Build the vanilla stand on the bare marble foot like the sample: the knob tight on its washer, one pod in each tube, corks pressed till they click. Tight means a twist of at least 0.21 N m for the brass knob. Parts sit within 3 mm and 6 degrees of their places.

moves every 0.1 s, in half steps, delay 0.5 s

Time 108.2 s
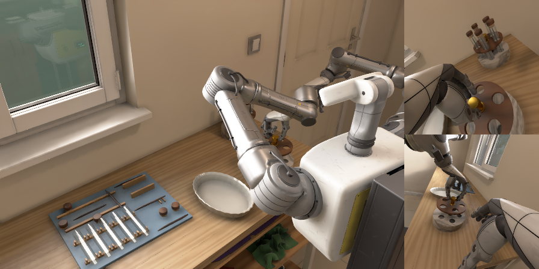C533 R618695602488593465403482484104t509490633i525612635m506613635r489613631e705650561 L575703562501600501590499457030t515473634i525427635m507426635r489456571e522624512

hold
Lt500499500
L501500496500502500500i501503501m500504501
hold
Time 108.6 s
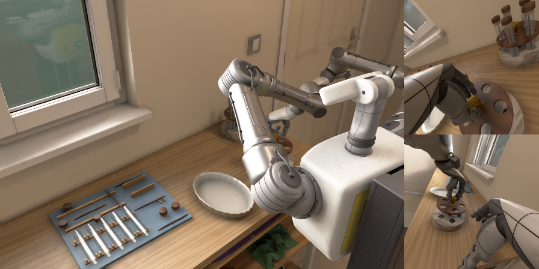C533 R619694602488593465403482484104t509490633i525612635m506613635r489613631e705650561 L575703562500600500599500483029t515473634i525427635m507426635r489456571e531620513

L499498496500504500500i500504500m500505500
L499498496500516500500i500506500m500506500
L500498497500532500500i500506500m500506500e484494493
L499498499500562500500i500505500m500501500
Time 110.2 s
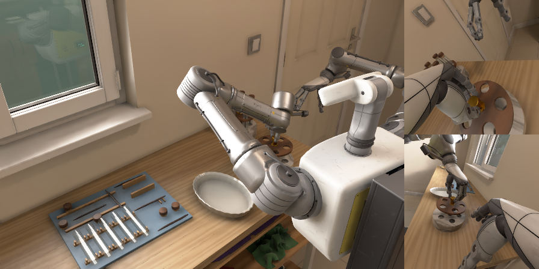C533 R618695602488593465403482484104t509490633i525612635m506613635r489613631e705650561 L576703562499600500472499404019t515469634i526434636m506434635r489456565e496621498

L499498499500544500500t500488497e504510510
L500500497500550500500t500487496r500498499e451598519
L500500497500568500500t500486497e429670529
L497498497499584499500t500487497i499505498m500505498
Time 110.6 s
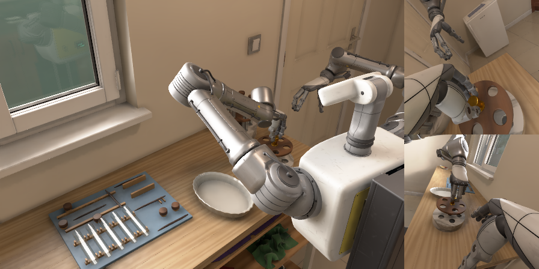C533 R619695602488593465403482484104t509490633i525612635m506613635r489613631e705650561 L576703562499600500425500434019t515469634i526434636m506434635r489455561e498611494

L497498497499592499500t500486497i498506498m500506498
L501498496499592501500t499487496i498508497
L501498496499576501500t499488497m500508497
L499498496497554500500t499487496
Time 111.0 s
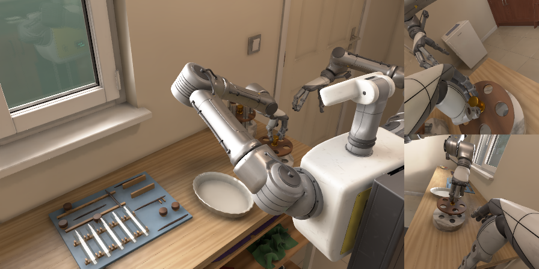C533 R618694601488593465403482484104t509490633i525612635m506613635r489613631e705650561 L576703562499600501407500463019t515470634i526435635m506435635r489453560e492625497

L499498496499528499500t499486496
Lt499486496
Lt499491498i499505499m500504498
Lt499491498
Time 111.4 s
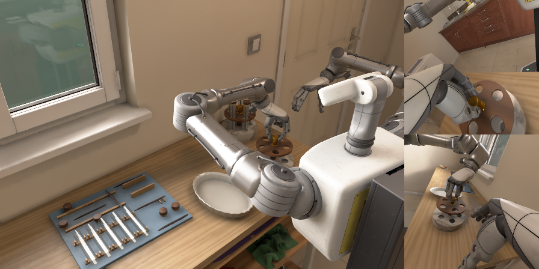C533 R619695602488593465403482484104t509490633i525612635m506613635r489613631e705650561 L576703561500600500404500527019t515470634i526435635m506435635r489453560e495645504

Lt499492498i499504499m500504499
L499498499501496501500t500497499i500502499m500502499
L499498499501488501500t500500499i500500499m500500501
L499498499500462500500t500501500i500499500m500499500e479484485
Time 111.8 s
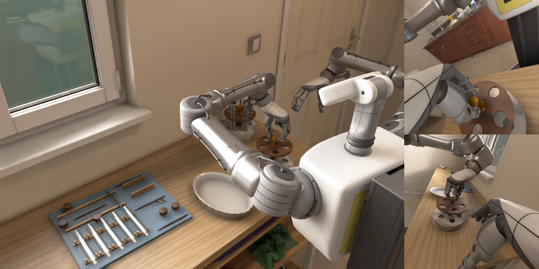C533 R618694602488593465403482484104t509490633i525612635m506613635r489613631e705650561 L576703561501600500406501534019t515470634i526434636m506434635r489453560e498647506

L497498500500434500500
L496498499500414500500t500501500i500499500m500499499e459440459
L497498497500406500500t500502500i500498499m500497499e477400458
L500498497501414499500t500503500i499497499m500496499
L501496496501432499500t500501500m500497500e530380476
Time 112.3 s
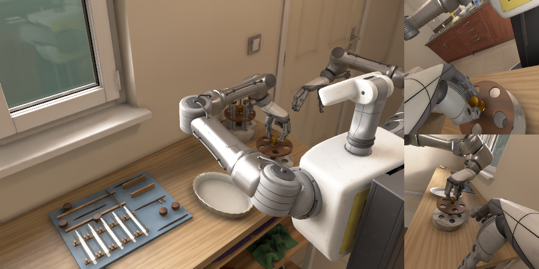C533 R619695602488593465403482484104t509490633i525612635m506613635r489613631e705650561 L576703562500600500403500523022t515472634i526433635m506433636r489453560e496646505

L500498497501446499500t500499500e558378484
L499498499503452500500i500497500m500497500r500502505e572384487
L499500493500456500500m500498500
L500500489500444500500r500501506
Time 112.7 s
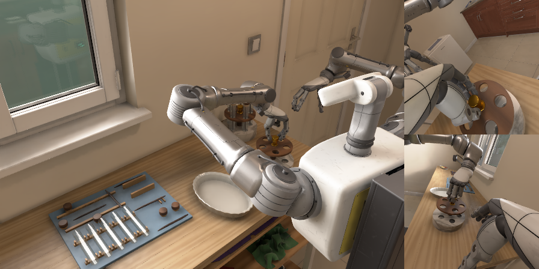C533 R618694601488593465403482484104t509490633i525612635m506613635r489613631e705650561 L575703562499600499407499463027t515473634i526430635m506430635r489453560e491627497

L496502496500418500500r500501505e455572512
L496498501503398500500r500501505
L501496501503390500500e531524537
L504496499503386500500r500501502
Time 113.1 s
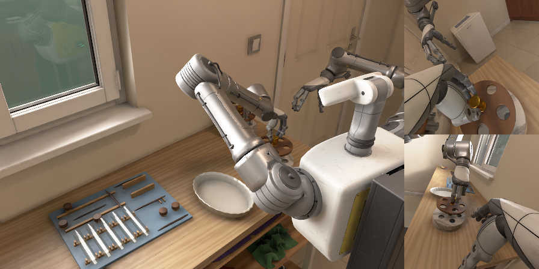C533 R619694602488593465403481484104t509490633i525612635m506613635r489613631e705650561 L576703562499600499429499430030t515473634i526427635m506427635r489455565e501607494

L503496497501384501500e591484547
L500498497500382503500m501500500
L497498497500382503500r500500501e615484543
L497500497500386503500
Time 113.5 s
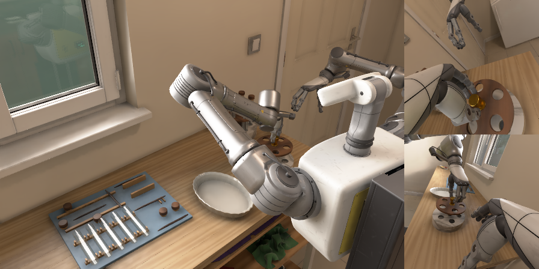C533 R618694602489593465403482484104t509490633i525612635m506613635r489613631e705650561 L575704562500600499482499402030t515472634i526426635m506427635r489456570e498617497

L499500496499394504500
L500498494497406503500e582510528
L500498494499428501500t500498500
L500498494499454501500
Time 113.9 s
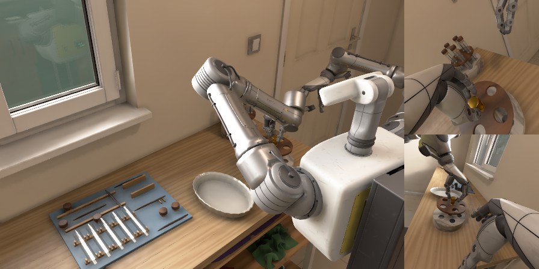C533 R619695602488593465403482484104t509490633i525612635m506613635r489613631e705650561 L575703562501600500560499420030t515473634i526426635m507427635r489457571e516614506

L500500494499478501500
hold
hold
hold
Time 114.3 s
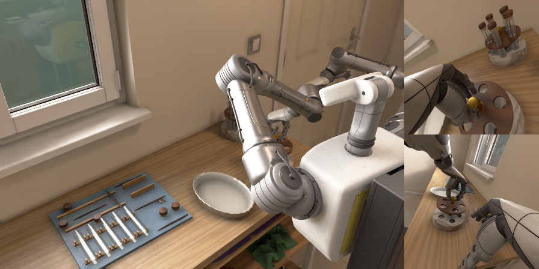C533 R619694602488593465403482484104t509490633i525612635m506613635r489613631e705650561 L575703562501600501596500473030t515473634i526426635m507427635r489457572e531615511

hold
hold
Lt500499500
hold
hold
